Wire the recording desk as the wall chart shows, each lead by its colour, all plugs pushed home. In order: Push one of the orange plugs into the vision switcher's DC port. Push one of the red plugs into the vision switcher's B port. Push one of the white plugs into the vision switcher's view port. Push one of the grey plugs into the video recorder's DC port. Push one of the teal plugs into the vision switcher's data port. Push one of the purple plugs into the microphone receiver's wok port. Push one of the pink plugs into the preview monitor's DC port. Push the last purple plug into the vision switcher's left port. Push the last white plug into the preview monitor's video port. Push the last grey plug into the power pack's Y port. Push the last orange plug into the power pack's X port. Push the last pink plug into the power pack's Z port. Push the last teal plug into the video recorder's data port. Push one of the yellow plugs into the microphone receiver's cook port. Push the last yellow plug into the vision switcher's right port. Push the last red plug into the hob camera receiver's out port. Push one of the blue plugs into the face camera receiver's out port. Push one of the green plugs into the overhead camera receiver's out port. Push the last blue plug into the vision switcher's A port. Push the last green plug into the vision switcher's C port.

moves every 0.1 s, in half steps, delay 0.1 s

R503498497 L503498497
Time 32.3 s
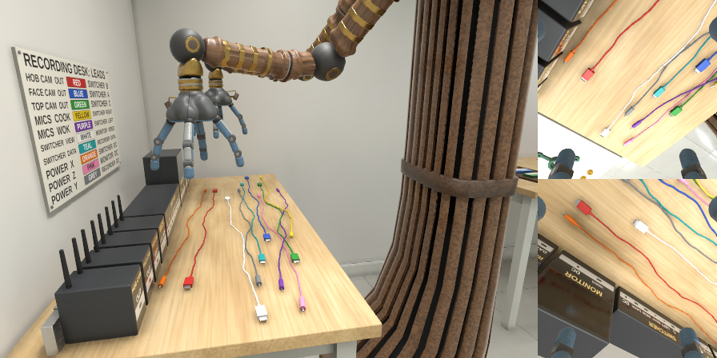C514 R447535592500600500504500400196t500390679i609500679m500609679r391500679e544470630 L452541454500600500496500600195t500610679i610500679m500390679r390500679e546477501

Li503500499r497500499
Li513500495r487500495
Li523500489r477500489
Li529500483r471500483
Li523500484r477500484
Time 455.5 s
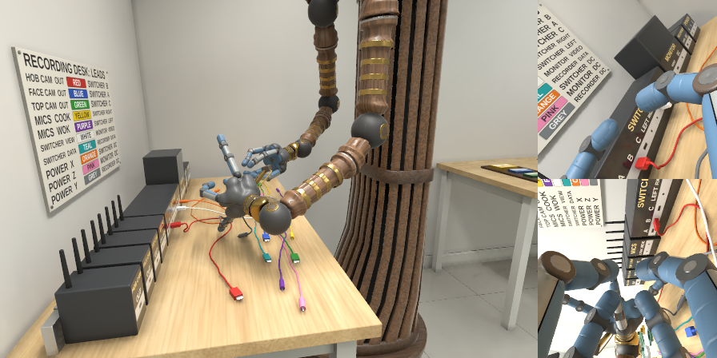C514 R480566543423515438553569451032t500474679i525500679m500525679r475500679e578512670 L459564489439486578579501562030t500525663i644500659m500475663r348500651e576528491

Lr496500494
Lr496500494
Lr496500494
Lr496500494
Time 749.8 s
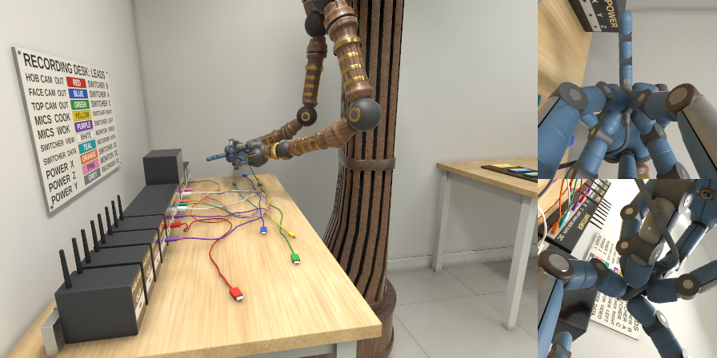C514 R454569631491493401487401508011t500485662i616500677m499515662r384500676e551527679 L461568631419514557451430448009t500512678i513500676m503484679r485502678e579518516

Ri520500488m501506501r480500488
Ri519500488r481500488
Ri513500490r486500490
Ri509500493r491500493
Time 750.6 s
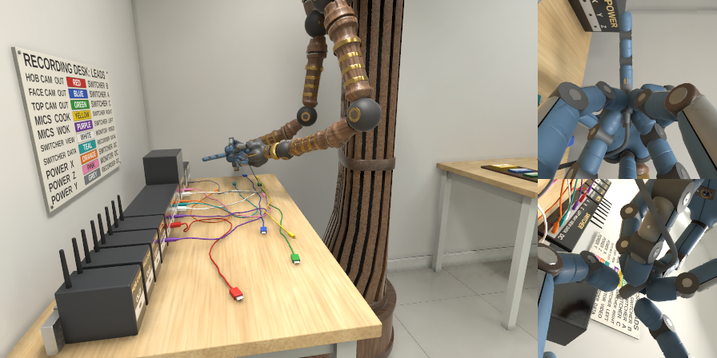C514 R454569632490493401487401508030t500475662i645500658m500525663r358500661e552527680 L461568631419514557451430448009t500512678i513500676m503483679r485502678e579518516

R510500531500532502500r495500496
R518502529504534502500
R530504528510528503500r496500496
R546504527520518507500r499500499
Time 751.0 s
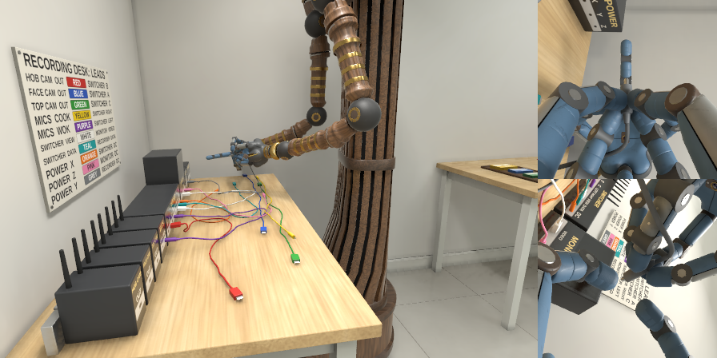C514 R456569639471495405489401509033t500474662i646500658m500526663r355500658e568528685 L461568631419514557451430448009t500512678i513500676m503483679r485502678e579518516

R558502524529510508500
R563496520533502510500
R565492516535498510500
R563488510535496510500
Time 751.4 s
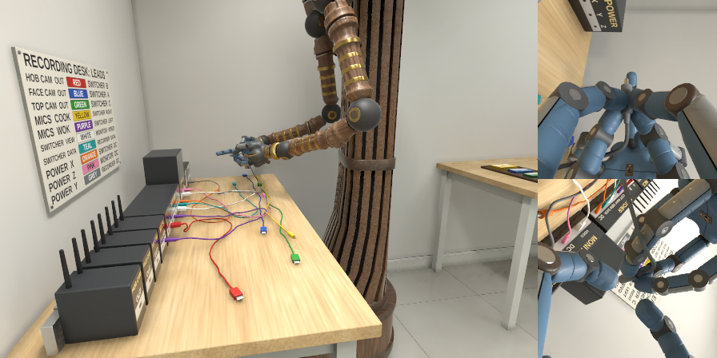C514 R467570645463512408496401489033t500474662i646500658m500526663r354500657e588525692 L461568631419514557451430448009t500512678i513500676m503483679r485502678e578518516

R558484504535494510500e570472533
R554482498535492510500e562472534
R552480495533490508500e556472530 L502498502
R548480495533492508500 L510494503492500505500
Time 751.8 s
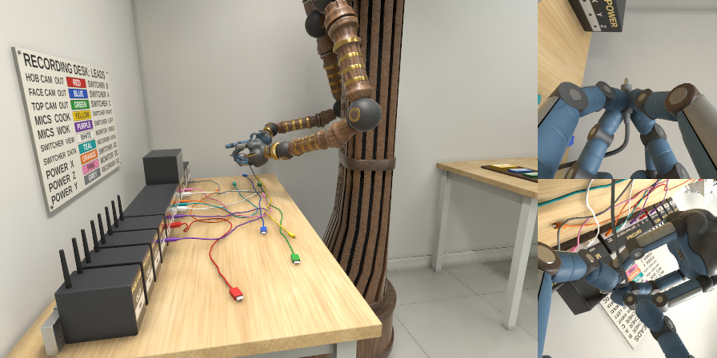C514 R479568646465534413504407462033t500474662i646500658m500526663r354500657e604518699 L461568631419514557451430448009t500512678i513500676m503483679r485502678e578518516

R544482497535494508500 L517488507485500511500
R540484501537494508500 L521486509477498516500i494500497m497512494r510498495
R532486506537496508500 L517484513471496518500t500493496i492500496m497514492r512498493
R525488512535500508500 L503482516469494518500t500492496i491500496m498515492r513498493
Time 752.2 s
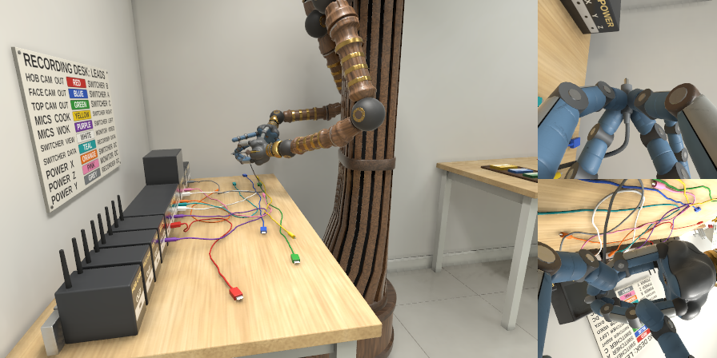C514 R489565646466554423511421440033t500474662i646500658m500526663r354500657e615512704 L463566632418514555457421456009t500512678i513500676m502483679r485502678e584518520

R518492523534506506500 L487478519471494518500i491500494m498516491r514498492
R510500533534510506500 L463476523471494520500
R503506544534512506500 L444472526471492520500t500492495i491500494
R498516554532516504500 L424470525473490518500i491500495e490520591
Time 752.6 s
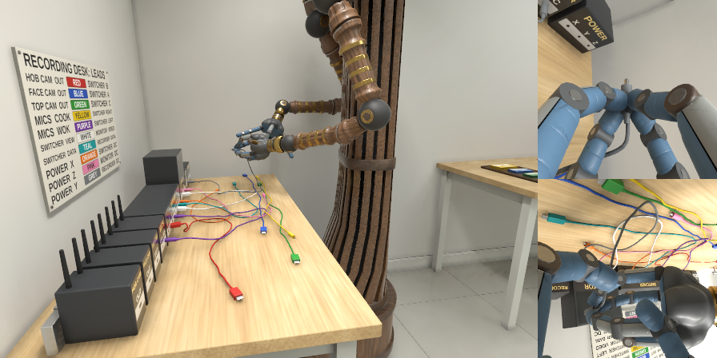C514 R493564652461571441512440421033t500474662i646500658m500526663r354500657e623507706 L460561636413514548471408474009t500512678i512500676m502484679r485503678e591519532

R496526562532518502500 L412468526475488516500e472522588
R501538570532520498500 L405470524477486516500
R503546578530522496500 L405474524479484513500
R508550582528524496500 L403480523479484509500
